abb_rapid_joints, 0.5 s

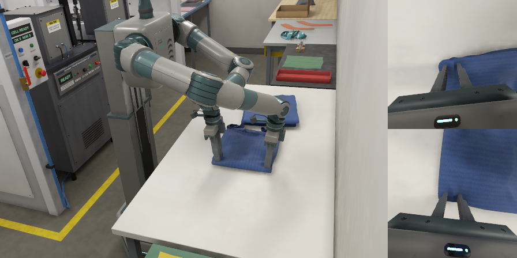R joints 87 31 -115 84 -85 67 -129, 634 -218 843, -11 0 -99, 0 100 0, 31. L joints 66 -12 -96 90 -119 91 104, 423 -220 844, 10 0 -99, 0 100 0, 30. Torso joints 772. Base. Camera 795 -1426 1687, -32 81 -49, 94 33 -7
T_ROB_R: MoveAbsJ [87.1,31.2,-115.0,83.7,-84.6,67.2,-129.3], vmax, fine, tool0;
T_ROB_R: g_MoveTo 31.4;
T_ROB_L: MoveAbsJ [66.2,-12.3,-95.9,90.4,-119.2,90.9,104.0], vmax, fine, tool0;
T_ROB_L: g_MoveTo 29.7;
Set_torso [771.6];
Set_base [0.0,0.0,0.0];

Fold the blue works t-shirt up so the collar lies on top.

T_ROB_R: MoveAbsJ [86.8,30.2,-114.9,83.5,-84.7,67.1,-128.4], vmax, fine, tool0;
T_ROB_R: g_MoveTo 17.5;
T_ROB_L: MoveAbsJ [66.1,-11.0,-96.2,92.0,-119.4,90.8,104.3], vmax, fine, tool0;
T_ROB_L: g_MoveTo 12.7;
